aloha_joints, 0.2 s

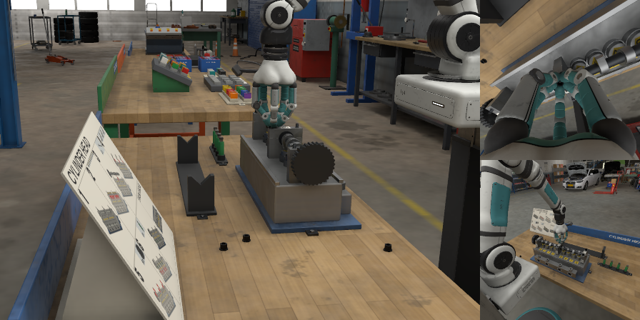R joints 3 19 119 0 42 171, 512 -24 194, 0 0 -100, -99 -11 0, 10, tips 0 -12 146, 12 -4 146, 8 10 146, -8 11 146, -12 -4 146. Torso joints 733. Base. Camera 825 1316 466, -16 -95 -26, -99 17 1
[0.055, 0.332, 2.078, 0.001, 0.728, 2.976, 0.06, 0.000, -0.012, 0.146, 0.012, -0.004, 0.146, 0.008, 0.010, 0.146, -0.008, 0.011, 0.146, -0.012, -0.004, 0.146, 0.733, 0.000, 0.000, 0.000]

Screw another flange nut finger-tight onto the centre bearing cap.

[0.054, 0.330, 2.078, 0.000, 0.732, 2.917, 0.07, 0.000, -0.013, 0.146, 0.012, -0.004, 0.146, 0.008, 0.011, 0.146, -0.008, 0.012, 0.146, -0.013, -0.004, 0.146, 0.733, 0.000, 0.000, 0.000]
